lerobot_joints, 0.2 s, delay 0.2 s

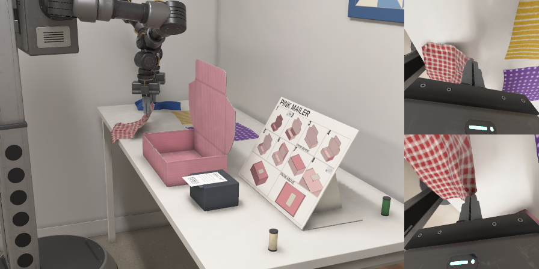R joints 83 13 -117 107 -64 -14 123, 419 -106 897, 0 0 -100, 86 -51 0, 2. L joints 87 4 -123 80 -57 3 48, 526 73 897, 0 -1 -100, 86 -51 0, 2. Torso joints 857. Base. Camera -376 -2002 1412, 47 84 -29, 87 -49 1
{"right_j1.pos": 83.4, "right_j2.pos": 12.6, "right_j3.pos": -116.8, "right_j4.pos": 106.9, "right_j5.pos": -64.2, "right_j6.pos": -14.2, "right_j7.pos": 123.5, "right_grip.pos": 2, "left_j1.pos": 87.3, "left_j2.pos": 3.5, "left_j3.pos": -122.7, "left_j4.pos": 80.3, "left_j5.pos": -56.8, "left_j6.pos": 2.8, "left_j7.pos": 47.9, "left_grip.pos": 2, "t1.pos": 857.0, "forward.pos": 0.0, "left.pos": 0.0, "turn_left.pos": 0.0}

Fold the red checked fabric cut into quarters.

{"right_j1.pos": 83.1, "right_j2.pos": 13.2, "right_j3.pos": -117.2, "right_j4.pos": 104.8, "right_j5.pos": -63.3, "right_j6.pos": -13.6, "right_j7.pos": 129.4, "right_grip.pos": 3, "left_j1.pos": 86.5, "left_j2.pos": -2.7, "left_j3.pos": -125.7, "left_j4.pos": 67.5, "left_j5.pos": -55.3, "left_j6.pos": 9.6, "left_j7.pos": 35.3, "left_grip.pos": 3, "t1.pos": 857.2, "forward.pos": 0.0, "left.pos": 0.0, "turn_left.pos": 0.0}
